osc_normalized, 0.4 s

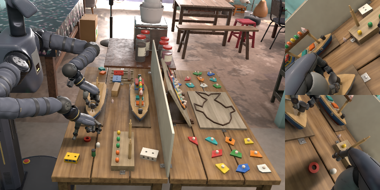R 380 -319 68, 0 0 -100, 90 43 0, 96, tips 15 -12 123, 23 106 124, 6 106 125, -10 40 66, -22 39 60. L 402 -115 102, 3 0 -100, -100 7 -3, 6, tips 15 -33 124, 15 -63 125, 7 -45 63, -10 -42 56, -22 -42 51. Camera 467 -1463 914, 13 87 -48, 99 -11 6

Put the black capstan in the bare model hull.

[0.000, 0.000, 0.000, 0.000, 0.000, 0.000, -1.00, 0.000, 0.000, 0.000, 0.000, 0.000, 0.000, 0.000, 0.000, 0.000, 0.000, 0.000, 0.000, 0.000, 0.000, 0.000, -0.013, 0.005, -0.036, -0.016, -0.022, -0.009, 1.00, 0.000, 0.000, 0.000, 0.000, 0.000, 0.000, 0.000, 0.000, 0.000, 0.000, 0.000, 0.000, 0.000, 0.000, 0.000]
